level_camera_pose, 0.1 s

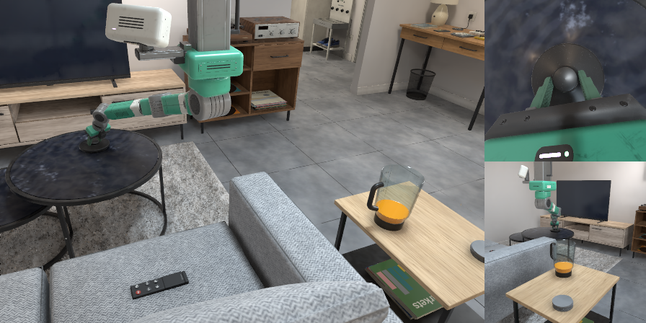R -723 872 1658, -44 84 33, 59 0 80, 50. Base. Camera 1363, 2 50 86, 100 -4 0
R319718664456584533559500580050 B500500500

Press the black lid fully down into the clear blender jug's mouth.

R319718664456584533559499580040
